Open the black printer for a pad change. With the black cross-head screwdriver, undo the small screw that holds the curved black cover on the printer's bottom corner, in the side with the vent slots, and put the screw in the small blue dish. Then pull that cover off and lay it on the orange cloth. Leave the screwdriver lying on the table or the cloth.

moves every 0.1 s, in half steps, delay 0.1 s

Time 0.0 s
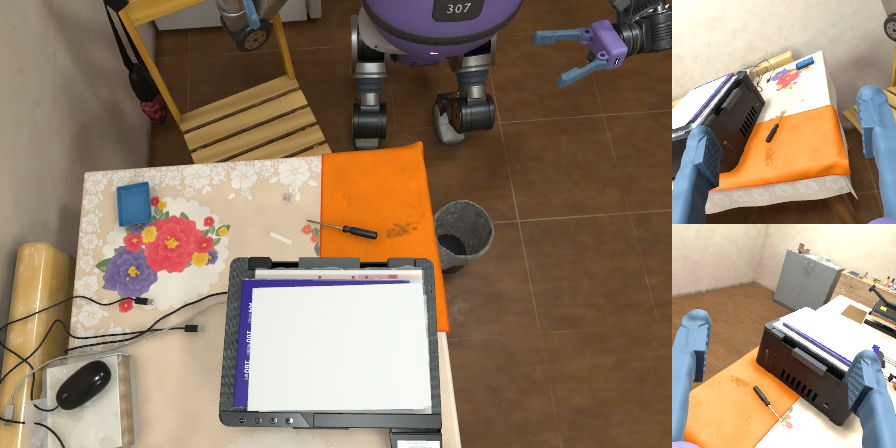C571 R476682408556507418418497443100e442758462 L595714405403507477478518596100e677764470

hold
R500504500 L500504500
R500518500e500518500 L500518500e500518500
R500534500e498534500 L500534500e500534498
R500546498e500546500 L500546500e500544500
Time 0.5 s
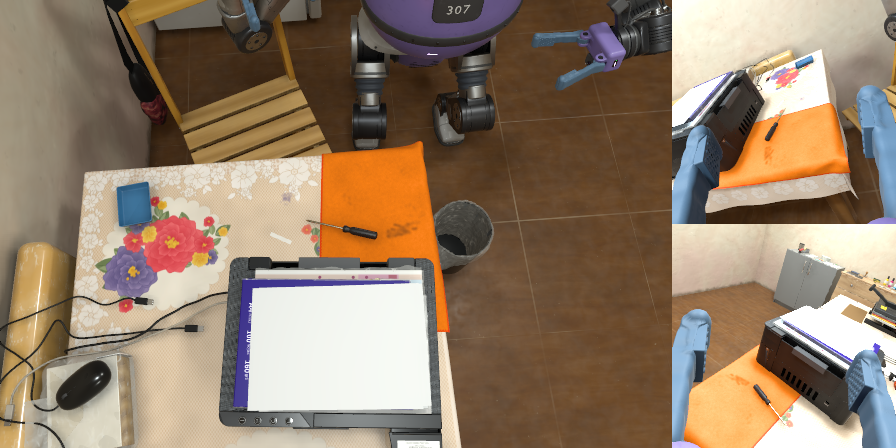C571 R476685408556507418418497443100e442760463 L595717405403507477478518596100e677765471

R500552500e508552503 L500552500e499546506
R500550502e508550503 L500550500e499546506
R500544500e502542500 L500542500e498542502
R500538500e498538500 L500538500e500540498
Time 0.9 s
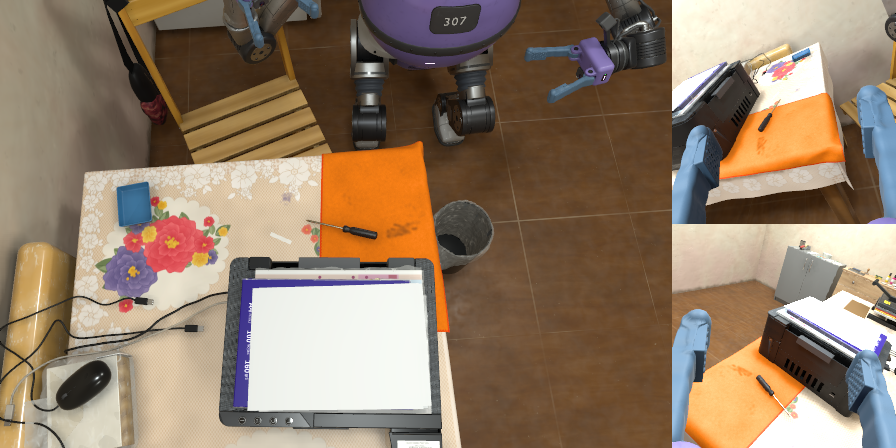C571 R476696408556507418418497443100e443771463 L595728405403507477478518596100e677775472

R500538500e498538500 L500538500e500540498
R500536500e496536500 L500536500e500538496
R500526500e491526495 L500526500e503532492
R500510500e491510495 Le503516492
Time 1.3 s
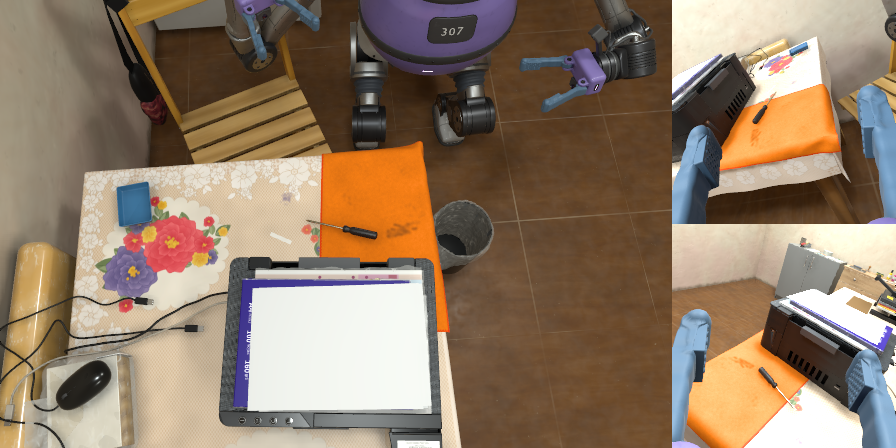C571 R476705408556507418418498443100e442781462 L595737405403507477478518596100e677786471

hold
hold
hold
hold
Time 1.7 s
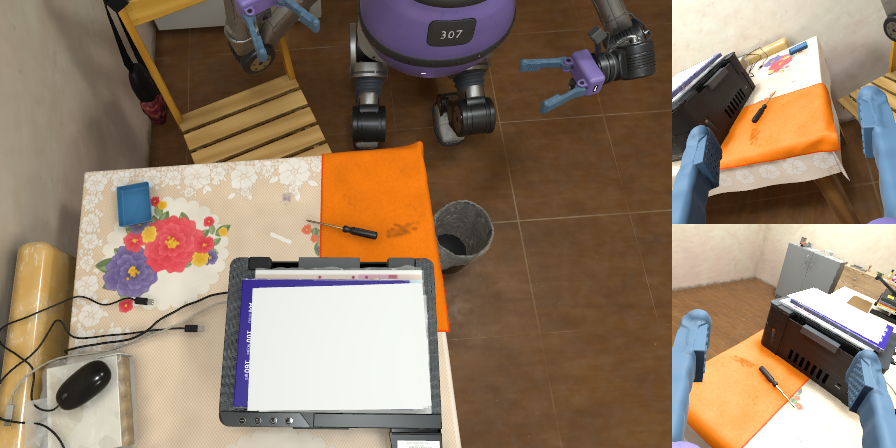C571 R476705408557507418418497443100e441780462 L595737405403507477478518596100e678786470

R520530464505490507500 L500502500
R540560428509480513482
R548574415510476515500
R546574417512476515460
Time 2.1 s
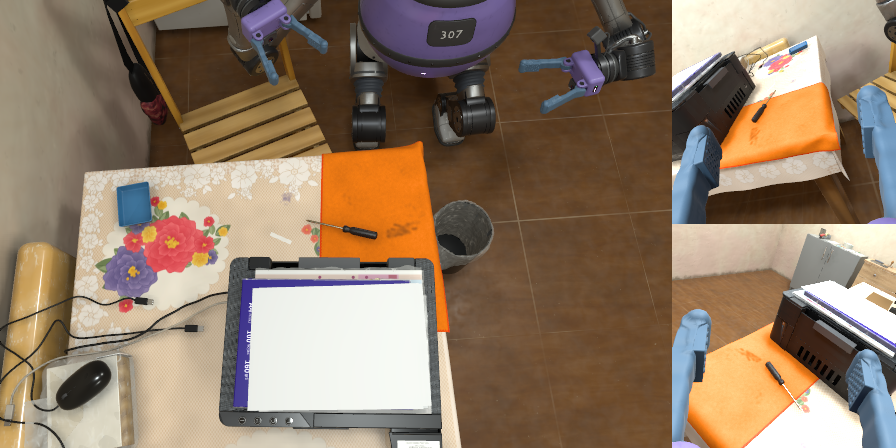C571 R482713398564514424424495435100e443782462 L595737405403507477478518596100e678786470

R544574416512476515460e513498477
R542576418510476515460e516494470
R539578420512474515500e512490463
R536578418512474515460e513482455
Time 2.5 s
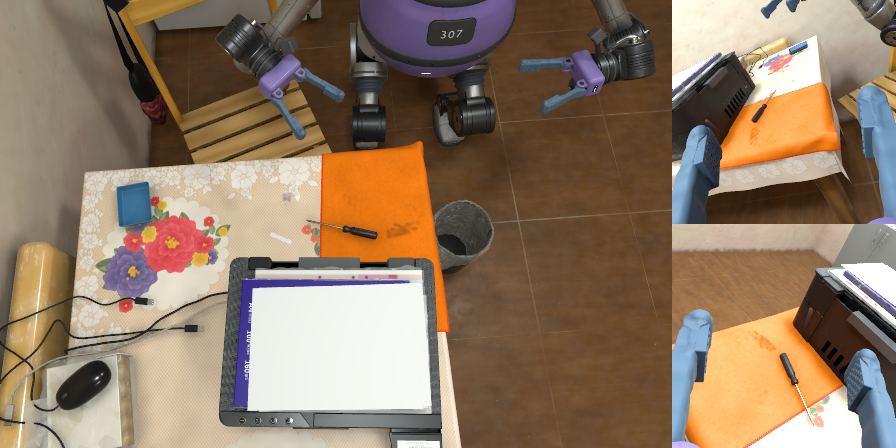C571 R492732378576531442441494420078e446781455 L595737405403507477478518596100e678786470

R534578417512474517460e518478450
R531580419512474517476e525474442
R527580419512474517500e531470437
R523580418514474520500e538462430
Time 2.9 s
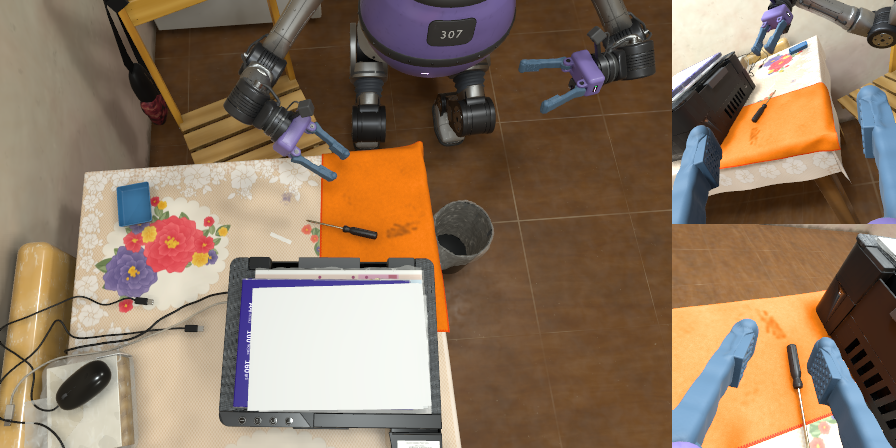C571 R499749360581545462460496409036e452775443 L595737405403507477478518596100e678786471

R519578418514474520500
R517574423512474517500
R510548451507484513500
R502516482
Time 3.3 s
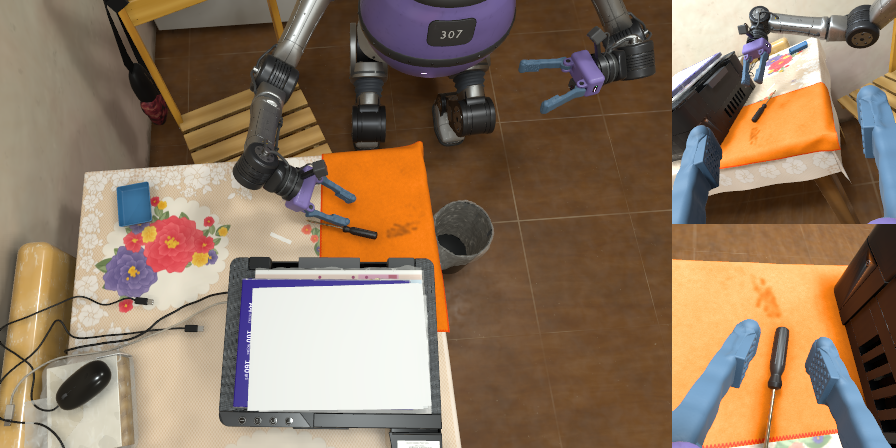C571 R503763346581556481477500403036e459767430 L595737405403507477478518596100e678786470

R498502498
hold
R502504498500500500496
R510530497
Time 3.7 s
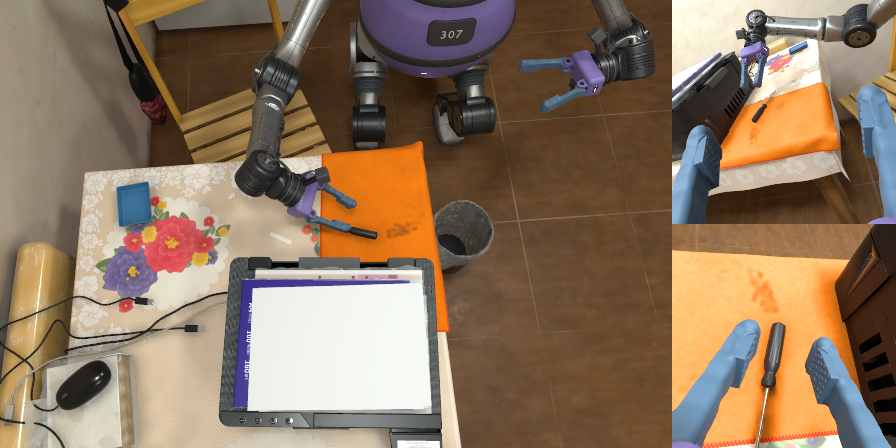C571 R503764345580557481477500403036e460765428 L595737405403507477478518596100e678786470

R521562492500500500494
R523574493
R519564494
R513548495
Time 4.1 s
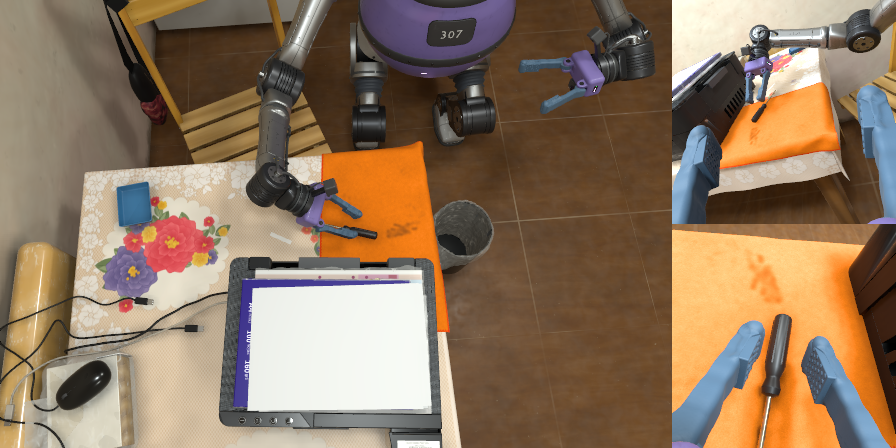C571 R507777344580557481477500403030e462769430 L595737405403507477478518596100e678786470

R508536497
R504528498
R500520500
R500512500
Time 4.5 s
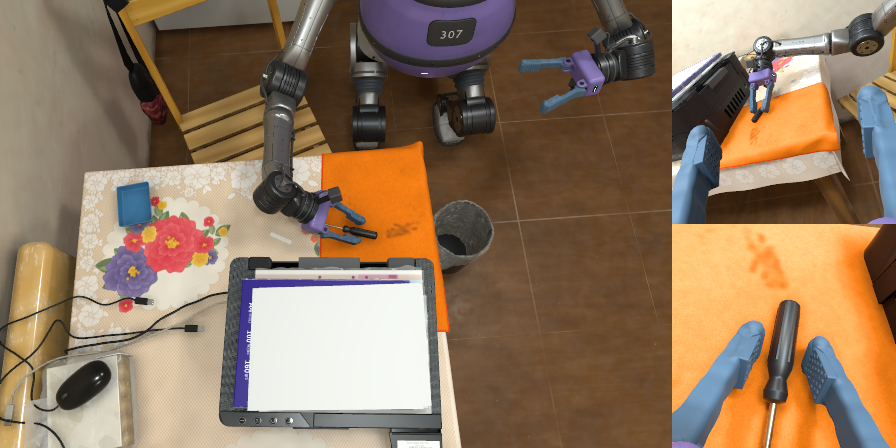C571 R508784343580557481477500403030e464772431 L595737405403507477478518596100e678786470

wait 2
R500506500
R500502500502500502490
R500500500500500502490
R500500500500500500490
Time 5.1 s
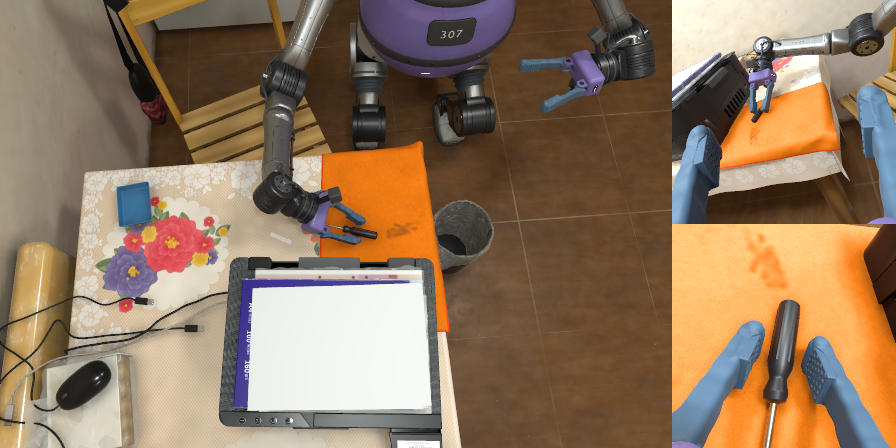C571 R508784343580557481477500403030e464772431 L595737405403507477478518596100e678786471

hold
R500500500500500500490
R500500500500500500490
R500500500500500500491
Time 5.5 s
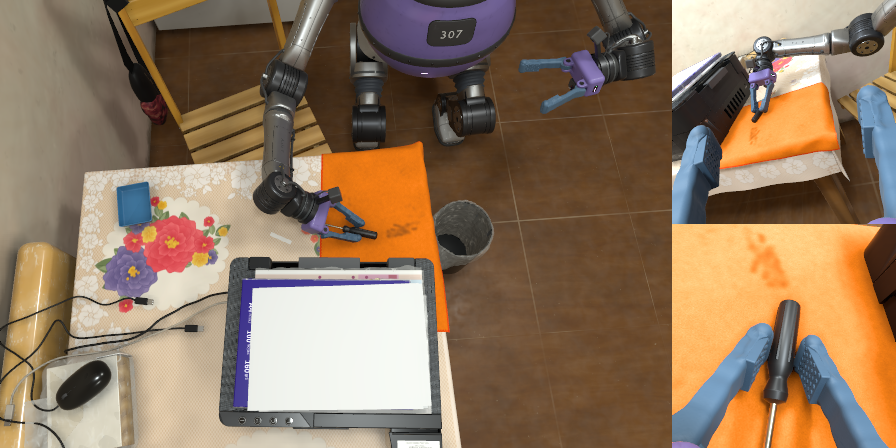C571 R508784343580557481477500403018e464772431 L595737405403507477478518596100e678786470

R500500500500500500491
R500500500500500500491
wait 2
R504474502498498500500e504498496 L483518472522504502489
R509450505496498502500 L466536444543506507478
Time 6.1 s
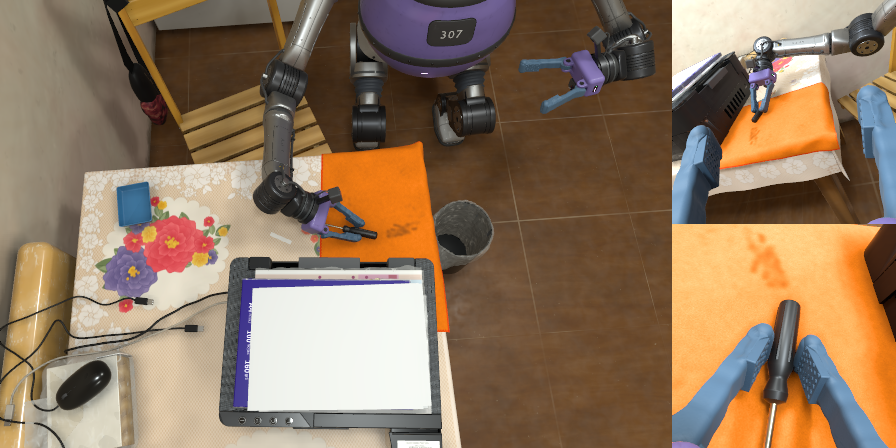C571 R508784343580557481477500403018e464772431 L595737405403507477478518596100e678786470

R523448511490496501500 L460542431551506508500
R538456520484494500500 L461540433552506506473
R553468528478492501500 L461540435552506506500
R565474534472490501500 L461542433553506508489
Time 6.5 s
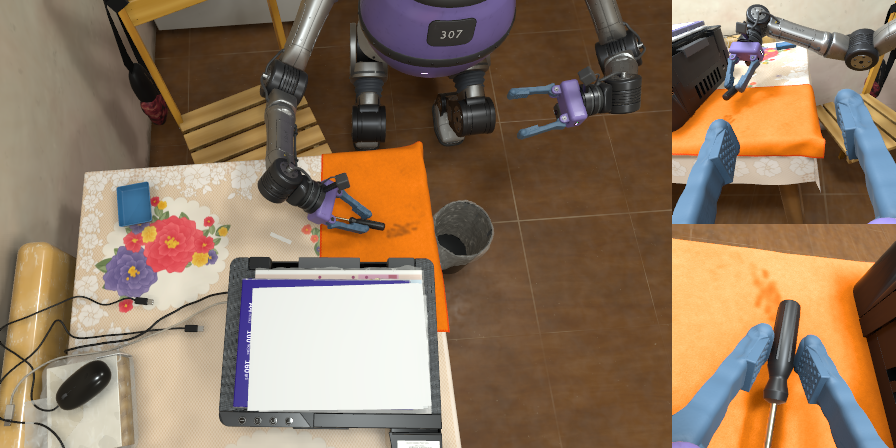C571 R513773346580557479480492402018e464772431 L587745392402509485484482597068e671785460

R572478538468488500500e514536522 L461542433553506508500
R574480539468488500500e518534520 L459542433552506506488
R574480539468488500500e518530516 L459540435550506506500
R576480541468488502500e519526514 L459538435550506506490
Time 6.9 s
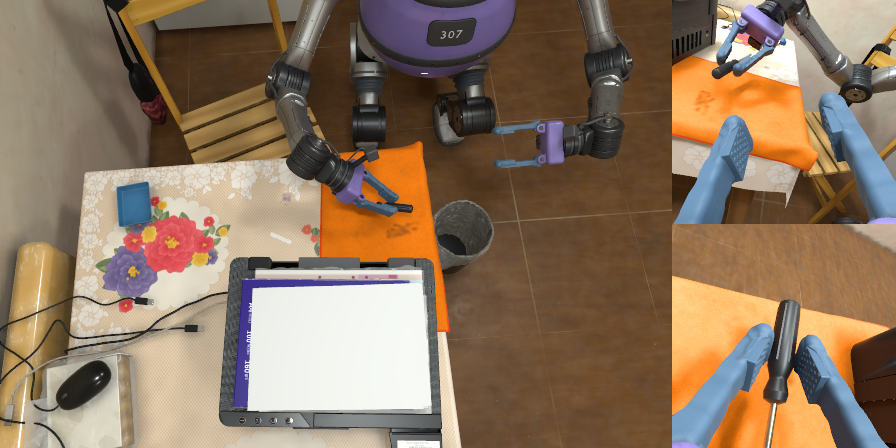C571 R529768354581552473488470406018e466779436 L578754377400507494491445583046e660782449

R576480541468488502500e521524512 L458536443544504505500
R568480536470488501500 L455528455536502504500
R542488523482492500500 L449520468526502503500
R513496508 L450512480516500502500
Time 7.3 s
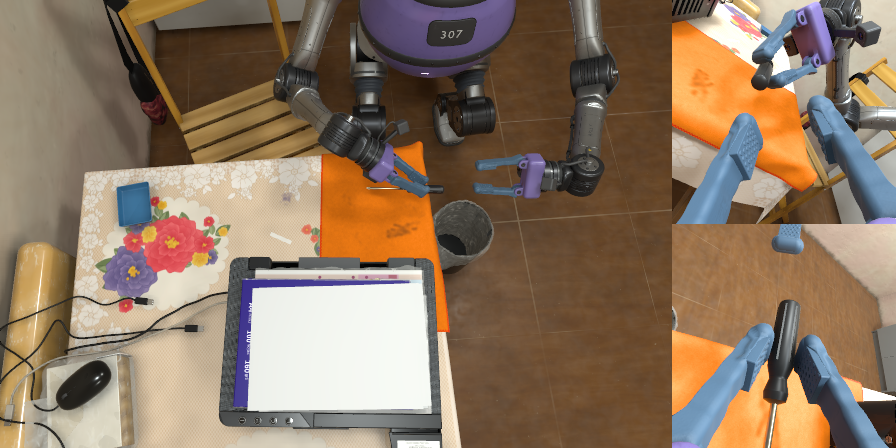C571 R546764363583546468497446416018e470785439 L567762364400504501498419559036e645777437

L469506492
R500500500 L490502497
L500500500500500500500
L500500500
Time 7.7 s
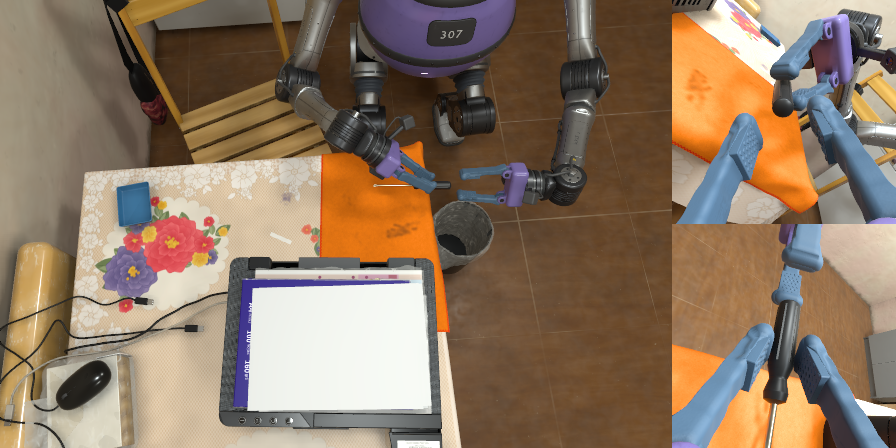C571 R547763363583545468497445416018e471785439 L562764363400503501498416555036e643776436

hold
L498500500500500500497
L484500500
L470502501500500500495
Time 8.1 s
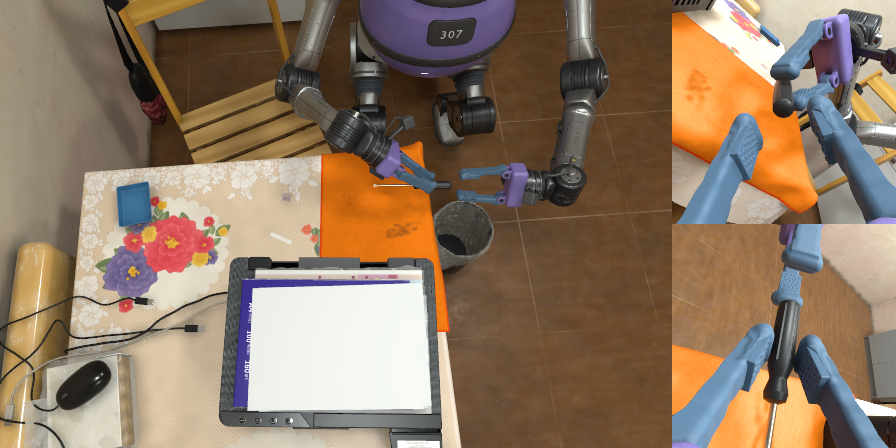C571 R547763363583545468497445416018e471785439 L560764363400503502498416555034e642776436

L464502500
L462500500500500500497
L462500500
L466502500
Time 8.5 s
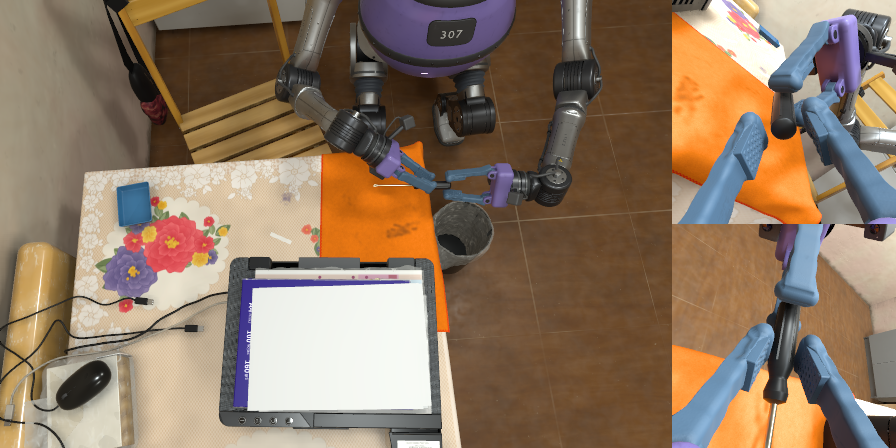C571 R547763363583545468497445416018e471785439 L553764363400503502499416555028e638776435

L480502500
hold
hold
L500500502500500500472
hold
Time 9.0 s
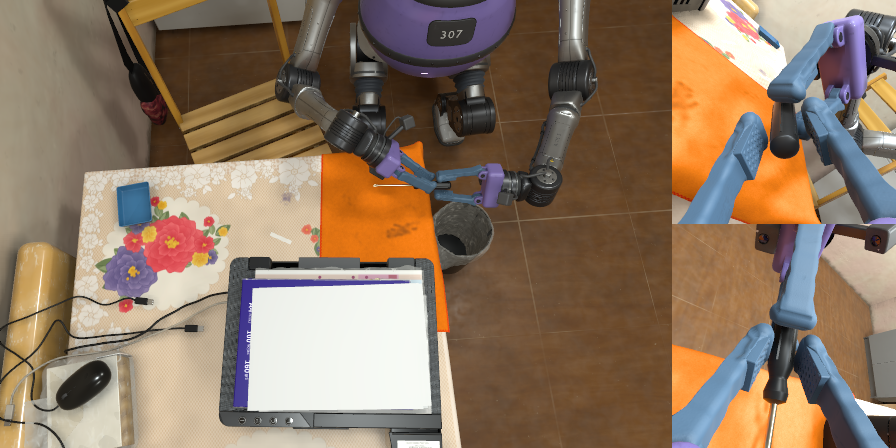C571 R546763363583545468497445416018e470785439 L549764363400503502498416555028e635776435

L500500500
hold
hold
hold
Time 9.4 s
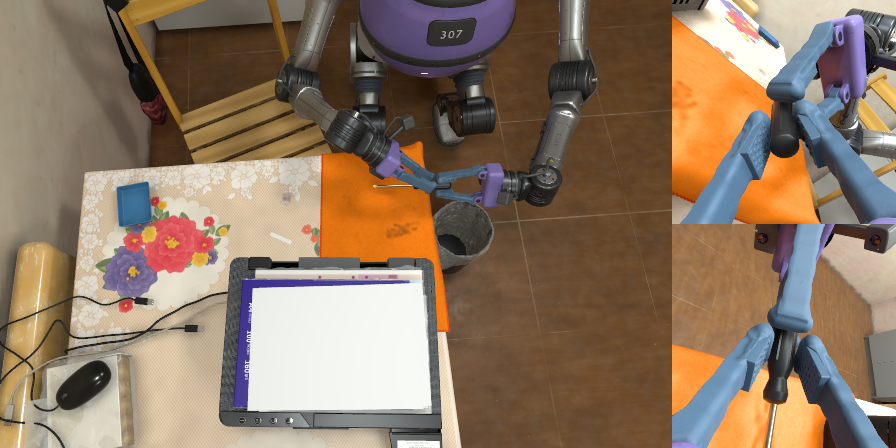C571 R547763363583545468497445416018e471785439 L549764363400503502499416555016e635776435

hold
hold
R500500500500500500518
hold
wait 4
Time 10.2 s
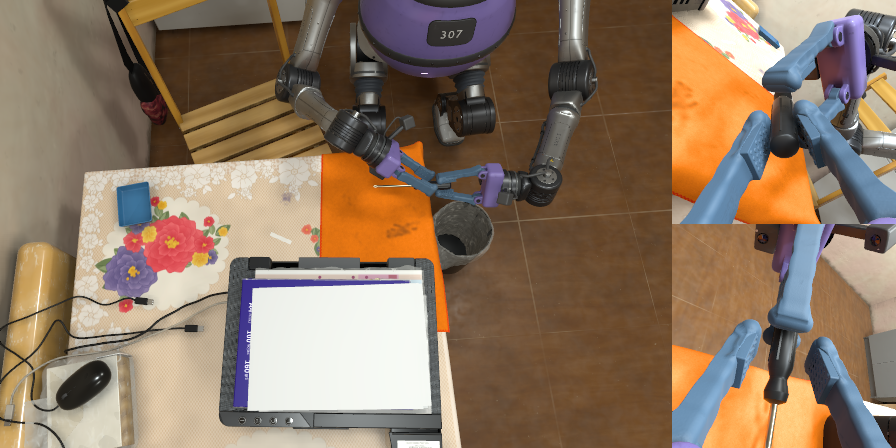C571 R547763363583545468497445416036e471785439 L549764363400503502498416555016e635776435

R487494505
R467480510500502500500
R452468513504506498500
R451460506509514493500
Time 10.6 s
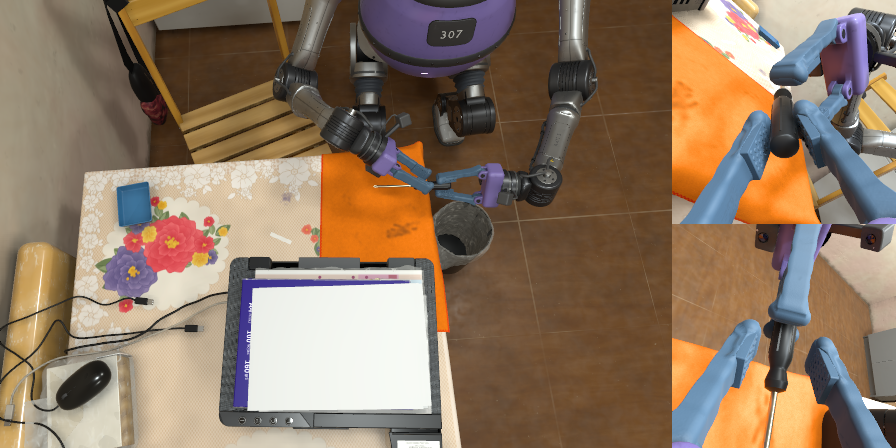C571 R543761364583545467497445416036e468784439 L549764363400503502499416555016e635776435

R464466500507514493500
R484484500 Le519488494
R496496500 Le531478489
Le531476489
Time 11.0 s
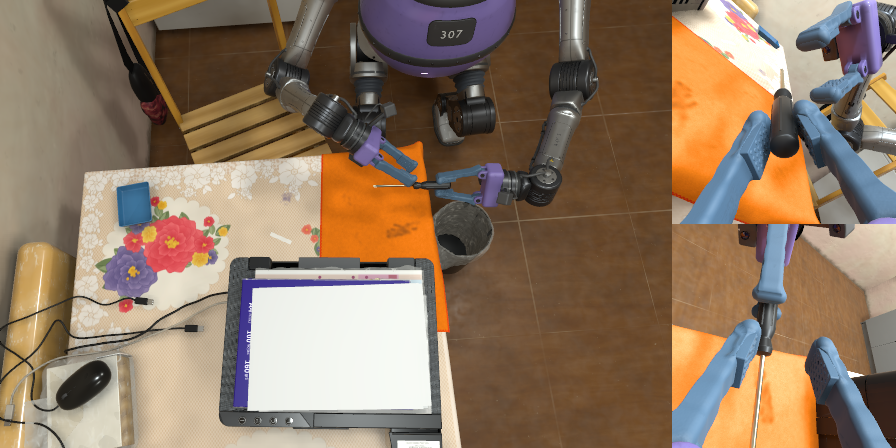C571 R536755365582544462488449415036e464783440 L549764363400503502499416555016e637775434

Le529474489
R500500500502502500500 L498498500498500500500e525474491
R485480492509514493500 L468492500481494504500e498492496
R466454484516528486500e497492494 L427482502463488510500e464514502
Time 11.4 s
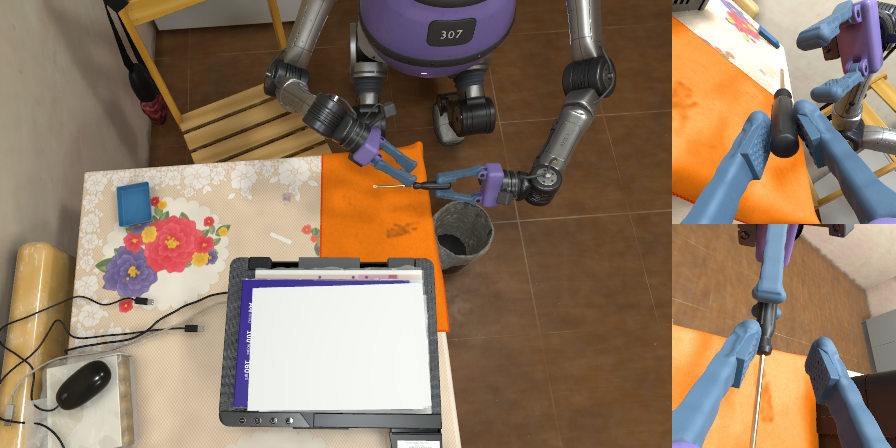C571 R535755365581544462488450414036e464783440 L549764363400503501498417555016e643769432

R456438479522538482500e497486488 L403478507450482512500
R457436475524544481500e496478481 L398476509444478512500
R461442471524546481500e498478480 L404476511447476510500
R465454470524546481500e506480479 L408476512449474508500
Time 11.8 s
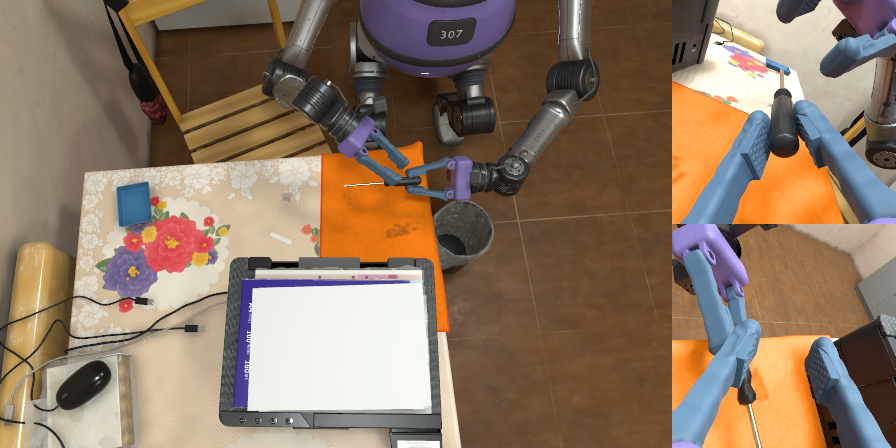C571 R527743360575541448459466415036e463780438 L530760364401494490496440580016e632773433

R477472471526544481500e514488481 L414480514451470504500
R487488470524544481500 L418482517452466501500
R498504468524544481500 L428488516456464497500e451520521
R502514468524546481500 L436492515460462493500e462512516
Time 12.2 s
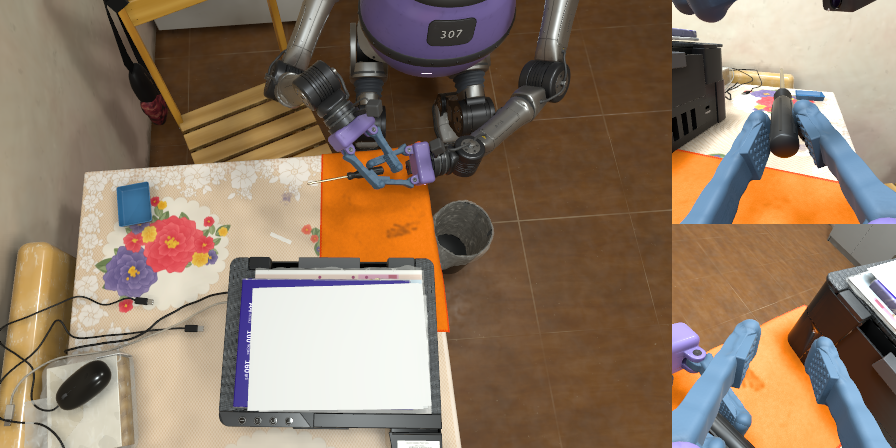C571 R521736354560543433429490430036e465776434 L511755367405484474478474594016e619779438

R505518470524542481500 L450496510467462490500e480496500
R505518472522538482500 L461496510473464489500e508460467
R505518472520538484500 L471498507475462487500e521422442
R505520472522542482500 L487512494480454482500
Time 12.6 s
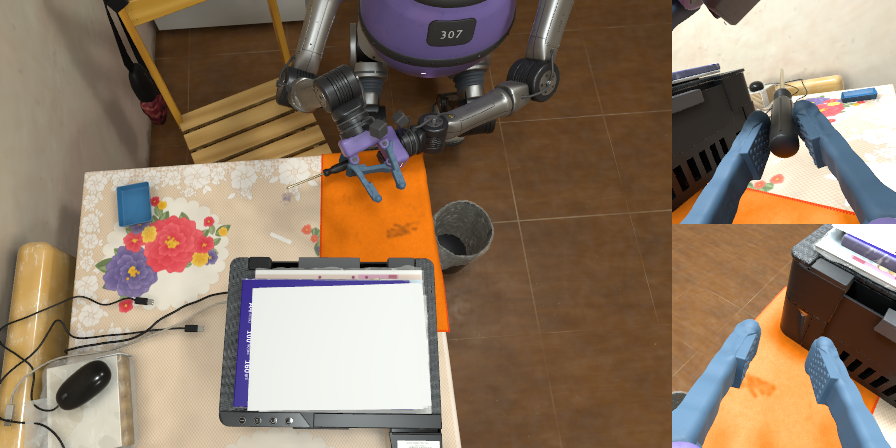C571 R522740347544548425411512456036e473777430 L499753370414480453452500588016e614777437

R505518470524544481500e523482478 L504518486484448478500
R506520468524544481500e499464476 L520524482491446477500
R503518474522538484500e488462479 L537524478498446480500
R501508488511520491500e493478487 L553522474504446482500
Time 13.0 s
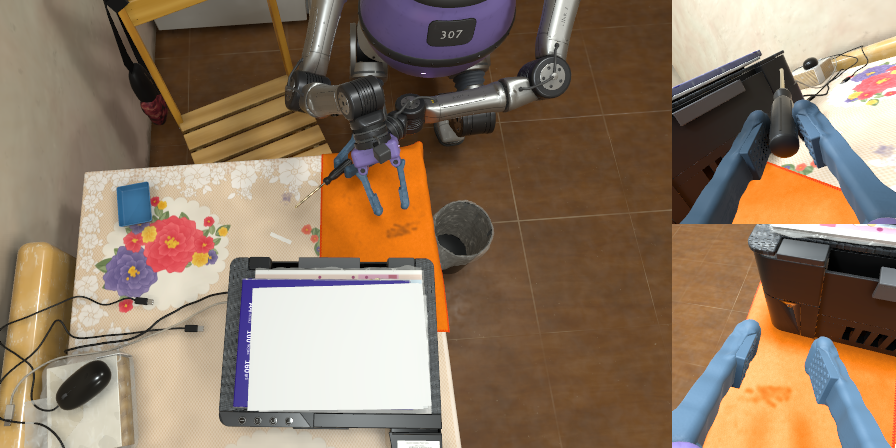C571 R523744340527557423405530490036e478773426 L499757368434484427425520563016e613764429

L570524472508444487500
L584522471509444493500
R500500500 L590520474510446497500e491508507
L587518482510452499500
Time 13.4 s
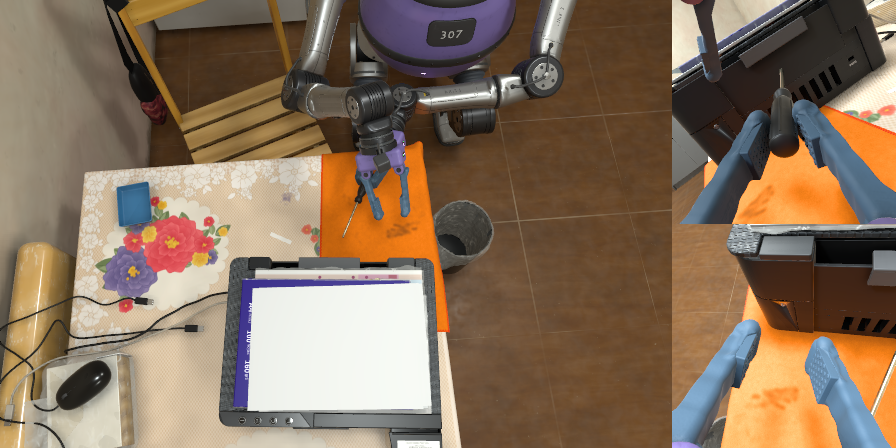C571 R524745339522560423406534500036e477770424 L516763361472495404407527525016e610766431

L574514488508460501500
L553510494506470501500
L531504495502482502500
L512502497500492502500
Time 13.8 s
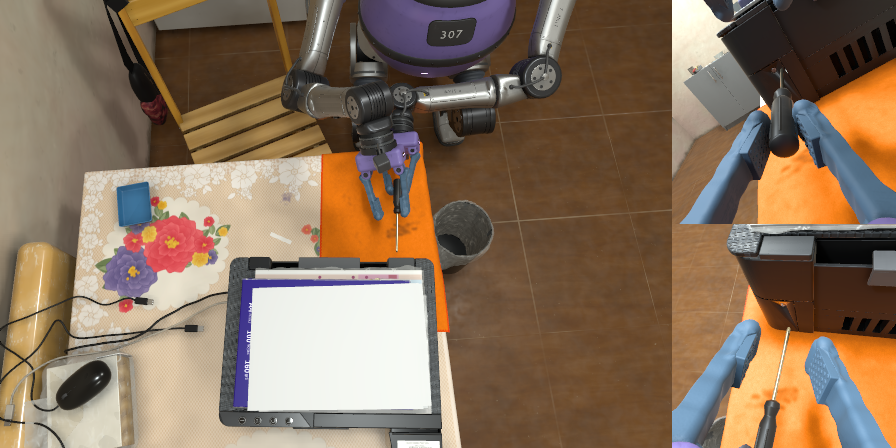C571 R524745339522560423406534500036e477770424 L529766359496500400404527503016e610768432

hold
hold
L497500488500500462500
L497502475501500424500
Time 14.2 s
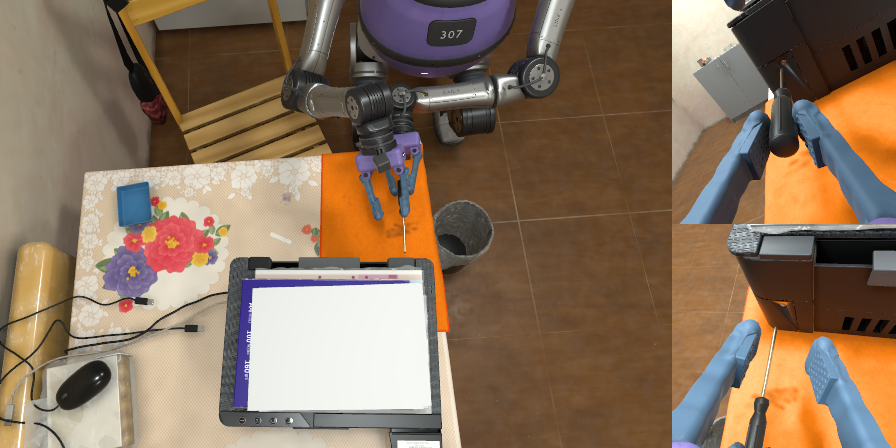C571 R524745339522560423406534500036e477770424 L531766359500500400403526500016e609768432

L497502473500500409500
L499502478502500414500
L500500482501500440500
L501500488500502468500
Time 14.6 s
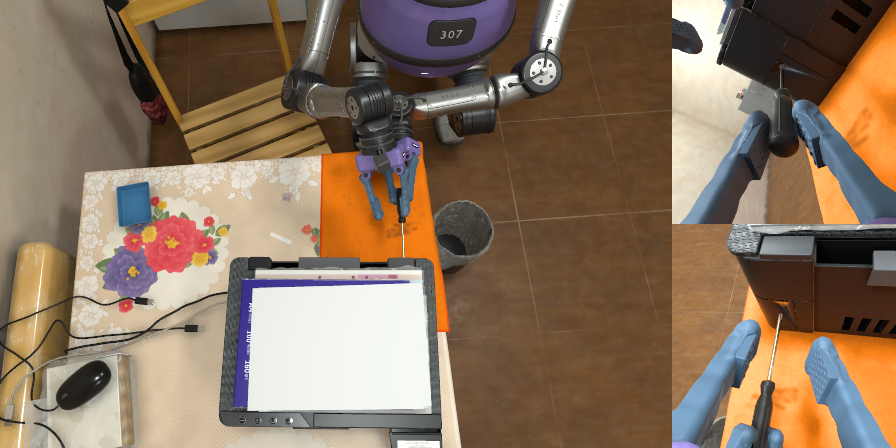C571 R524745339522560423406534500036e477770424 L530766354500500400437577500016e608760428

L501502494
L500500498500500498500
hold
hold
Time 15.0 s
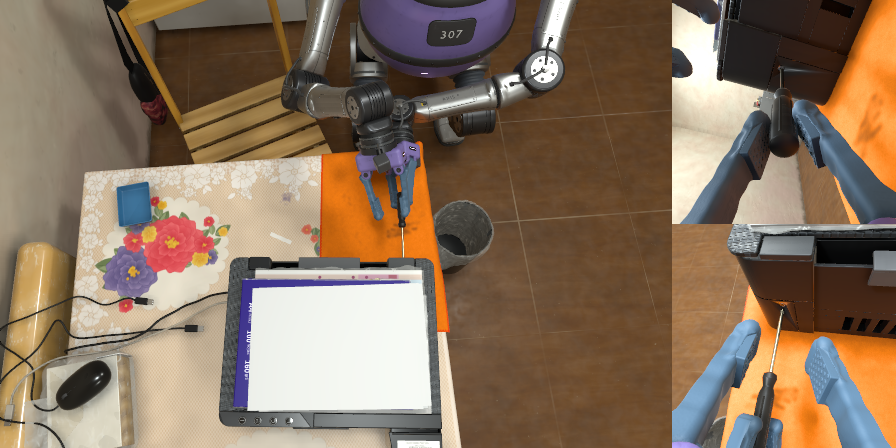C571 R524745339522560423406534500036e477770424 L531767352500500400449586500016e608758427

L500498498
L500498496
hold
L500500498
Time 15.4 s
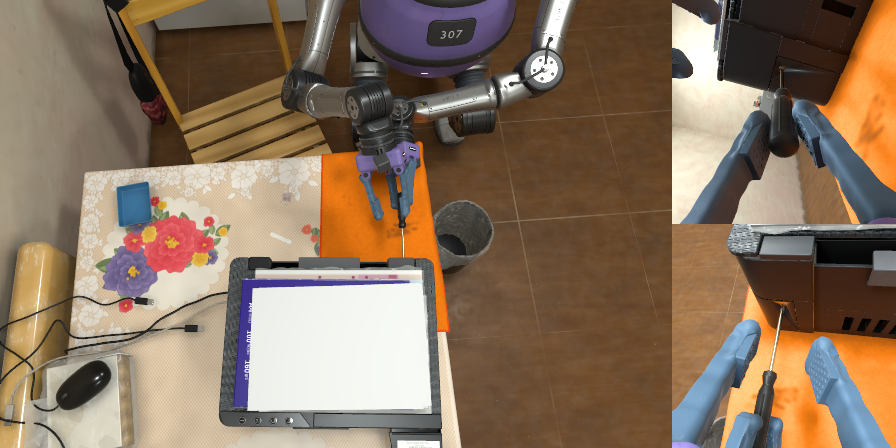C571 R524745339522560423406534500036e477770424 L531766351500500400449586500016e608757427

L500500496
L501500494
hold
hold
L502500498500500484500
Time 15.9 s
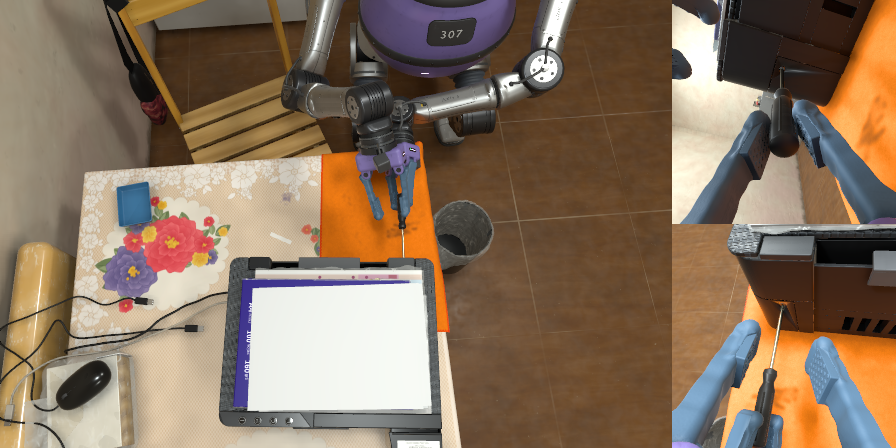C571 R524745339522560423406534500036e477770424 L531766351500500400448586500016e607757427

L502500498501500476500
L500500498501500510500
L500502498499500542500
L500502498499500508500
